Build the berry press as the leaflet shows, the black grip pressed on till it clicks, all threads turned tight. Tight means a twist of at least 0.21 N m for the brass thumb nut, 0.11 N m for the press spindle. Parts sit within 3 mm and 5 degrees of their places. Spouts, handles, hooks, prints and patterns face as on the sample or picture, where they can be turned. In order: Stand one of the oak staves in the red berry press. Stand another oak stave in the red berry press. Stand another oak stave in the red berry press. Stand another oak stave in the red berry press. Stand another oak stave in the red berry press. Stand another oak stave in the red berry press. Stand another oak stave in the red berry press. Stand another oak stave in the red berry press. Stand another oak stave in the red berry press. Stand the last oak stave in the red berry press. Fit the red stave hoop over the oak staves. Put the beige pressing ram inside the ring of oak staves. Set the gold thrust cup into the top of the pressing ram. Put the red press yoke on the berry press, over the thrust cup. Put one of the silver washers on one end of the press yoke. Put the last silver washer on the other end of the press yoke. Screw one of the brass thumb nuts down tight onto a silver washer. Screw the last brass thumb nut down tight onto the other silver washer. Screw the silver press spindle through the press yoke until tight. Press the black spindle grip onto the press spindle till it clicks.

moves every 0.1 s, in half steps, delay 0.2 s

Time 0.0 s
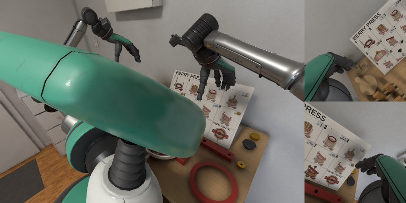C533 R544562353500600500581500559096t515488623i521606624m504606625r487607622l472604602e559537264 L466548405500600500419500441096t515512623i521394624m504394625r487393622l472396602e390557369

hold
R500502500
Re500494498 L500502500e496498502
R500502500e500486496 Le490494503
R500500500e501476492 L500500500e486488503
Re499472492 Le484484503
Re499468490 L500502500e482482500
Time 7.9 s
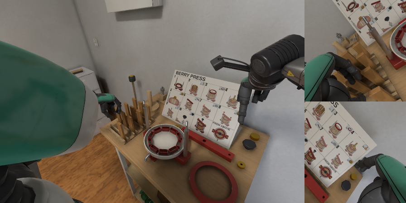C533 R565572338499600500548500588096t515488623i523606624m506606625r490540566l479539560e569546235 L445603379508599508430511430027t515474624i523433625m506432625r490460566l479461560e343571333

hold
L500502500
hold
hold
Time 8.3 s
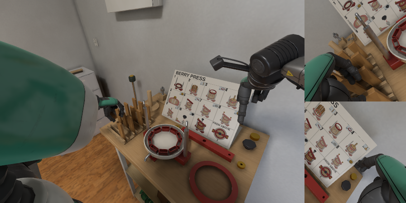C533 R564572338500600500548500588096t515488623i523606624m506606625r490540566l479539560e569546235 L446606379508599509430512430027t515474624i523433625m506432625r490460566l479461560e344572334

L502514498
L502528496500498500500
L502542496
L500544498t500497500i500503500m500503500
L500538500t500495500i500505500m500505500
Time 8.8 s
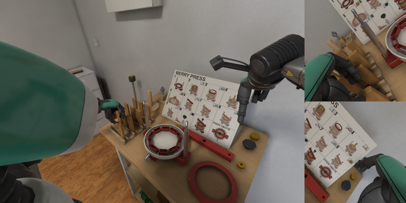C533 R564572338500600500548500588096t515488623i523606624m506606625r490540566l479539560e569546235 L447610379508599509430512429027t515474624i523433625m506432625r490460566l479461560e344573333

L500526500t500495500i500505500m500505500
L500512500t500495500i500505500m500505500
Lt500496500i500505500m500505500
Lt500496500i500505500m500505500
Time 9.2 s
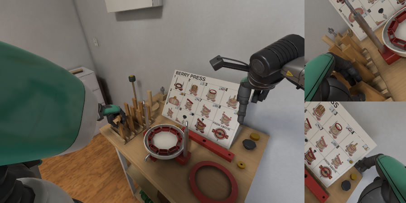C533 R564572338500600500548500588096t515488623i523606624m506606625r490540566l479539560e569546235 L447616378508599509430512429014t515468624i524439626m506439625r490460566l479461560e344574333

Lt500496500i500506500m500505500
Lt499500500i500506500m500506500
Lt500490497i499505498m500504498r500500499l500500499
L500498500t503471488i497512494m499511493r500500497l500500498
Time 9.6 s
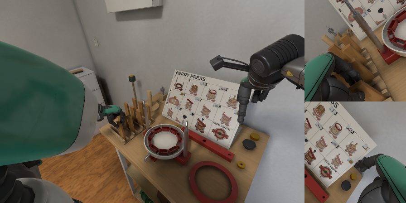C533 R564572338500600500548500588096t515488623i523606624m506606625r490540566l479539560e569546235 L447616378508599509430512429009t515468625i524443626m507443626r490460566l479461560e344574333

L500482500t506456475i496518490m498518488l501500497
L504464498498500500500t507454472i496522489m498521487r500500497
L519456494i495524488m498523486r500500497l501499497
L539458487r500500497
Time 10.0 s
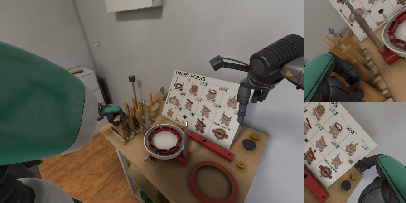C533 R564572338500600500548500588096t515488623i523606624m506606625r490540566l479539560e569546235 L447612378508599508430511429005t515464624i523443625m506443625r490460563l479461557e344574333

L564456480r500500497l500500498
L585452476r500500497l500500498e595560565
Re498494498 L597448473
L599450471500502500500r500499498l500499498
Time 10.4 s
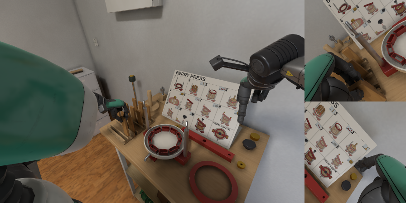C533 R564572338500600500548500588096t515488623i523606624m506606625r490540566l479539560e569546235 L459604375508599508430511429005t515464624i524444625m506443625r491460560l479460554e357585342

R500498498 L599456473500502498500
L600466481
L605484497502502498500r499499498l500499499
L609502512
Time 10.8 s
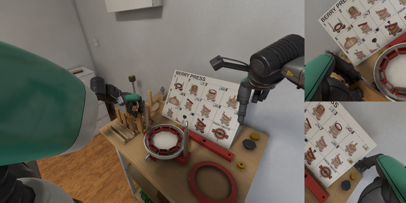C533 R564572338500600500548500588096t515488623i523606624m506606625r490540566l479539560e569545235 L482594370508599508430512430005t515464624i524444625m506444625r491459558l479459552e381589353

L611514520
L608518522500500498500r500498499l500500499
L597520521
L581520519500500498500
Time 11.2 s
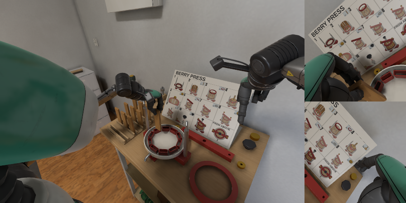C533 R564572338500600500548500588096t515488623i523606624m506606625r490540566l479539560e569545235 L501597373508599509429512431005t515464624i524444625m506444625r490458556l478458551e403589356

L557518515
L535516511
L514510505
hold
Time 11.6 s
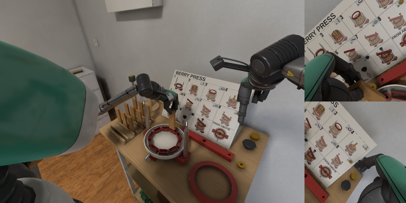C533 R565572338500600500548500588096t515488623i523606624m506606625r490540566l479539560e569545235 L514600376508599509429512431005t515464624i524444625m506444625r490457556l478459551e414589355

hold
hold
R500500500 L500502500502500498500
L498504498504498498500
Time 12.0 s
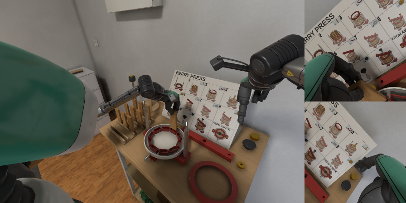C533 R564572338500600500548500588096t515488623i523606624m506606625r490540566l479539560e569545235 L515601376509599509429513431005t515464624i524444625m506444625r490457556l478459551e414589354

L498506498504498500500
L498508500
L500510500
L500512500
